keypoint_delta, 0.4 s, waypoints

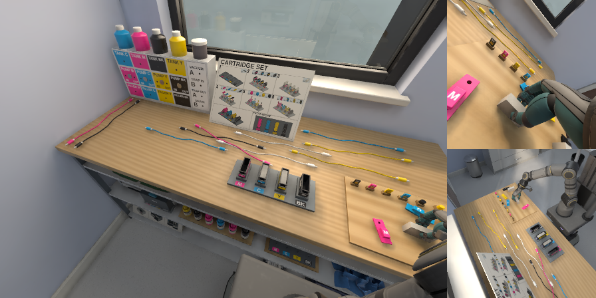R 561 513 179, 0 100 0, 47 0 88, 14, tips 13 27 104, 20 54 105, 5 53 106. Base. Camera 553, 0 72 70, 100 0 0

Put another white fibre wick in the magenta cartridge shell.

R496473503507501512493501488t502518494i499492497m499491496
